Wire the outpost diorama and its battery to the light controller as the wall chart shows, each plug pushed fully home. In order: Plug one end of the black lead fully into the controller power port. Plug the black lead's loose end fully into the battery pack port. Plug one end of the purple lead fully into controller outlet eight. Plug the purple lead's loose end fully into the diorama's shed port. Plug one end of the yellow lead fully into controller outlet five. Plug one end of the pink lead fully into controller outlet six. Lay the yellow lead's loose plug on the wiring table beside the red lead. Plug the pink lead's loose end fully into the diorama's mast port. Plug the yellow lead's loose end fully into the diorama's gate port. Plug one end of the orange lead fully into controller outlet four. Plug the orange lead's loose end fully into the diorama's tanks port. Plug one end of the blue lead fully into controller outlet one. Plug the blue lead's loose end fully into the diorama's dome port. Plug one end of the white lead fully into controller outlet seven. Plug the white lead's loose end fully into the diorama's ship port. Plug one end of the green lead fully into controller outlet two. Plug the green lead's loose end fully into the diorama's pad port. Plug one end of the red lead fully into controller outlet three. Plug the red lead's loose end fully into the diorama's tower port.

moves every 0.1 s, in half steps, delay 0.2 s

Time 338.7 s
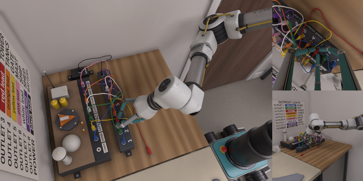C559 R495680327444583501535524409017t500485699i512508699m487507699e588627401

R498484497504496499500t500501500m501500500
hold
hold
Rt500502500i498499500m501499500
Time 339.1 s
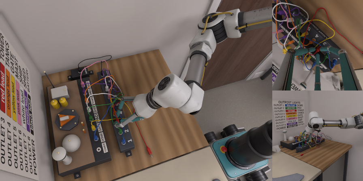C559 R494677327444583502538527411018t500484699i513508699m486508699e586625401

Rt500505500i497498500m503498500
hold
Rt500505500i497498500m503498500
Rt500505500i497498500m503498500
Rt500505500i497498500m503498500
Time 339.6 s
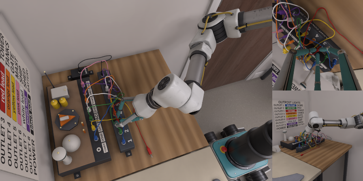C559 R494677327444583502538527412013t500488699i511507699m489506699e586625400

Rt500501500i497498500m504498500
Rt500499500i501500500m499500500
Rt500506498i494497498m507496498
Rt500513496i487493495m513493495
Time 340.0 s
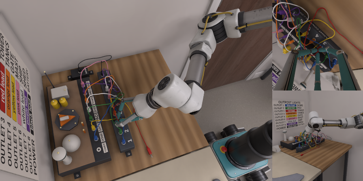C559 R494677327444583502538527412006t500492700i508505699m491505700e586625400

Rt500516494i483490492m518490492
R504504499i484491493
R504512499t500510496i489493495m512492494
R506516498i490493496m511492495
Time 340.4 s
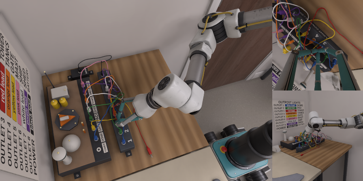C559 R494677327444583502538527412001t500495699i505503698m493505699e586625400

R507520500502500499500t500506498i495496498m506495497
R509524499
R507526500
R509528499
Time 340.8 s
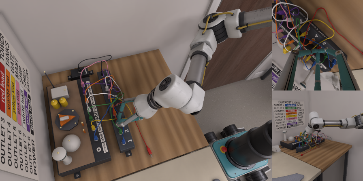C559 R495677327444583502538528412000t500495699i504503698m494504698e586625401

R507528500
R506522498
hold
hold
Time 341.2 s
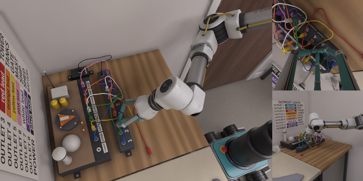C559 R495679327443582502537528412000t500494699i504503698m493503698e587626401

R503510501t500507498i496498498m507497498
R503498501t500500499i502501500m501500500e494490506
R510488501t500493500i508504501m495504501
R519472499t500490501i510505502m493505501
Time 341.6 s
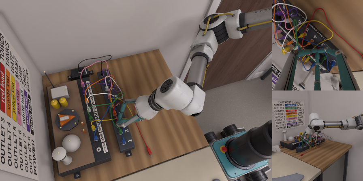C559 R495679327443582502538528412000t500494699i504503698m493503698e587626401

R533446499t500490501m493505501
R545424496t500496501
R549414494493506497500t500499500m499501500
R547412488482514491500
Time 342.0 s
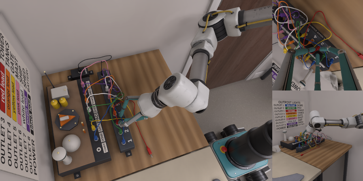C559 R499673327444583502538528412019t500483700i514508700m486508699e586624402

R541432478458532480500
R538458470436550466500
R538482463423566453500
R540490459421574442500
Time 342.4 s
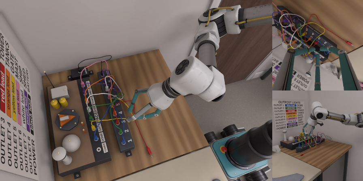C559 R507660324450587494528510404020t500483700i514508700m486509699e586622404

R539496457424578436500
R539502457429578429500
R539520457435576421500
R539540457441572419500
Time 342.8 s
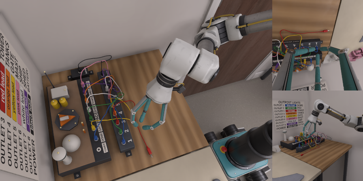C559 R515659315474591467477461411020t500483700i514508700m486509699e590629401

R535570462452562424500
R528592470464548435500
R518604481480530458500
R511602491491516479500
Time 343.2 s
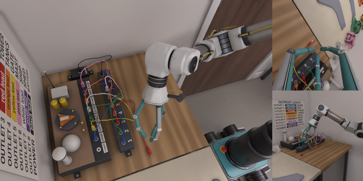C559 R523668306498582442425461447020t500483700i514508700m486509699e597639394

R507580496
R504552499
R502526499
R502508499
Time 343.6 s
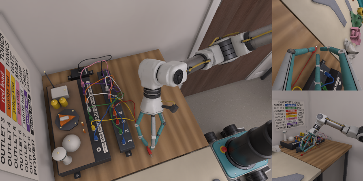C559 R525684304503578437415469458020t500483700i514508700m486509699e604645391

hold
hold
R497508495500498500500
R489518491
R492524484
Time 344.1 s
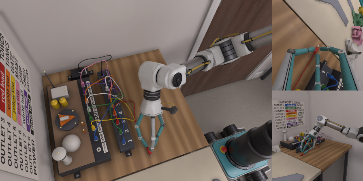C559 R525687304503578437415469457020t500483700i514508700m486509699e604646391

R501524483
R508518487
R507510493
R504504495499500503500
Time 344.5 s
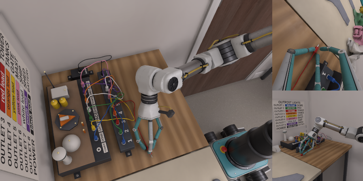C559 R524691302504578437415469457020t500483700i514508700m486509699e603646388

hold
hold
Rt500502500i497499500m502499500
Rt500504500i495497500m504497500
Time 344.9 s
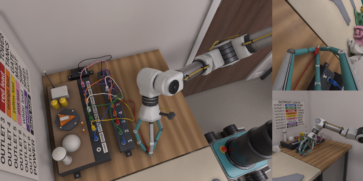C559 R524692301503578437416468457020t500484699i514508700m486509699e604646388

hold
Rt500504501i495497500m504497500
Rt500498500i495497500m499500500
Ri495497500
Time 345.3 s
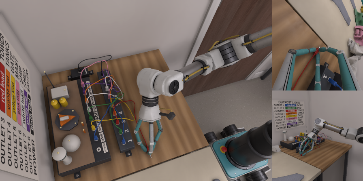C559 R524692301503578437416468457012t500487699i510506700m488507700e604646388

Rt500504499i496498498m504497498
Rt500509498i491495496m510494497
Rt500509498m511493497
Rt500508497i490494495m510493496
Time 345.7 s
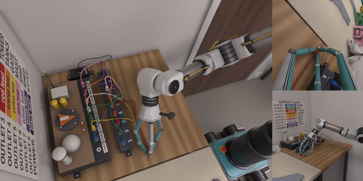C559 R524692301503577437416468457010t500488699i508504700m488507699e604646388

Rt500506498i492496497m507494497
Rt500502500i498499500m502498499
Rt500499500i502501501m499500500
Rt500498500i503501501m498501500
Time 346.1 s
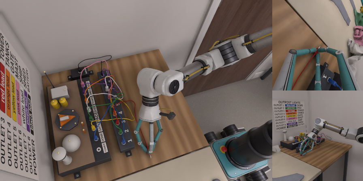C559 R524692301503577437416468457007t500489699i506503698m490507700e604646388

Rt500498500i503502501m498501500
Rt500497500i503502501m497501500
Rt500496500i504502500m497501500
Rt500495500i503502500
Rt500495501
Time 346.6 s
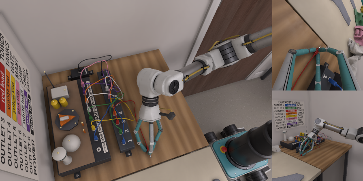C559 R524692301503577437416468457013t500487699i509505700m488509700e604646388

Rm498501500
Rt500499501i497499500m501498500
Rt500503501i495497500m504496500
hold
Rt500504500i495497500m504497500
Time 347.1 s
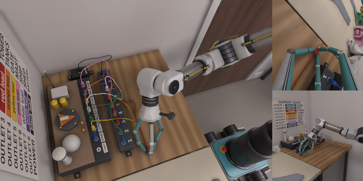C559 R524692301503577437416468457018t500485699i512507700m486510699e604646388

Rt500501500i499499500m501499500
Rt500504498i494496497m506496497
R503498498t500507498i490494496m510494496
R503492498t500507497m509494496
R502482499t500508497i489494495m509494496
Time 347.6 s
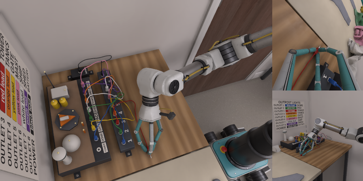C559 R524692301503577437416468457010t500487700i508504700m489507700e604646388

R502468499i491495496m509493496
R502456499t500505499i498499500m505494498
R502456499t500505499i503502502m505492498
R502464499m504491497
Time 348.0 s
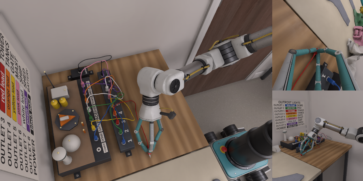C559 R524690301503578437416468457003t500489698i501501697m491508699e604646388

R502478499i501501500
Rt500504499i498499499m503493498
Ri498499499m502494499
hold
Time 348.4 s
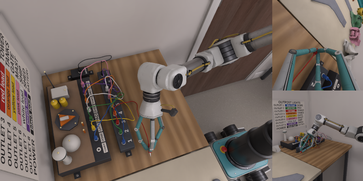C559 R524683301503578437416468457005t500488699i504502698m491507699e603645389

hold
R502480499t500505498i498499499m506493497
R499458498502496503500
R489422498504488514500
